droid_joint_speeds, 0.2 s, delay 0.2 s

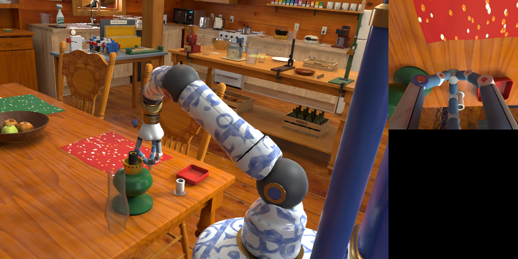R joints 3 56 -42 73 38 65 86, 570 -252 85, -1 1 -100, -70 -71 0, 13, tips 0 -15 146, 13 8 145, -12 7 145. Torso joints 499. Base. Camera -32 684 654, 39 -84 -37, -89 -45 8

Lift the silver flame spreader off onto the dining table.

[0.00, 0.10, 0.00, -0.02, 0.05, -0.04, 0.01, 1.00, 0.000, -0.007, 0.003, 0.009, 0.007, 0.007, -0.005, -0.001, 0.002, -0.005, 0.000, 0.000, 0.00]
